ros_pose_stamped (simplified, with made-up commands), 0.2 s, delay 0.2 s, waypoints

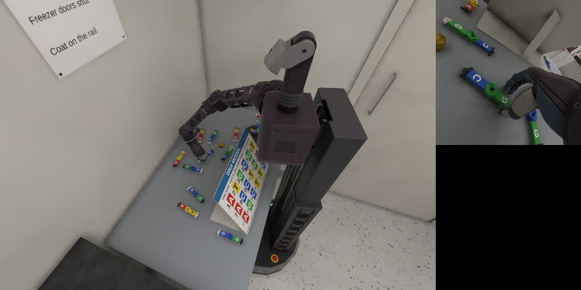R 419 -193 780, -1 1 -100, -77 63 1, 31, tips 13 18 104, 20 61 105, 6 61 106, -8 34 55, -18 33 50. Base. Camera 185 523 1752, 12 -64 -76, -99 -13 -5
pose: {position: {x: 0.4193, y: -0.1933, z: 0.7798}, orientation: {x: 0.427, y: -0.904, z: -0.005, w: 0.001}}
gripper: {position: 0.0308}
thumb: {thumb_x: 0.0128, thumb_y: 0.0177, thumb_z: 0.1043}
index: {index_x: 0.0204, index_y: 0.0610, index_z: 0.1055}
middle: {middle_x: 0.0056, middle_y: 0.0611, middle_z: 0.1056}
ring: {ring_x: -0.0082, ring_y: 0.0336, ring_z: 0.0553}
little: {little_x: -0.0182, little_y: 0.0328, little_z: 0.0498}
base: {forward: 0.0000, left: 0.0000, turn_left: 0.000}

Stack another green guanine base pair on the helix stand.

pose: {position: {x: 0.4191, y: -0.1940, z: 0.7732}, orientation: {x: 0.433, y: -0.902, z: -0.001, w: -0.001}}
gripper: {position: 0.0307}
thumb: {thumb_x: 0.0127, thumb_y: 0.0174, thumb_z: 0.1042}
index: {index_x: 0.0204, index_y: 0.0615, index_z: 0.1055}
middle: {middle_x: 0.0056, middle_y: 0.0616, middle_z: 0.1057}
ring: {ring_x: -0.0082, ring_y: 0.0337, ring_z: 0.0539}
little: {little_x: -0.0178, little_y: 0.0329, little_z: 0.0492}
base: {forward: -0.0001, left: -0.0001, turn_left: 0.000}
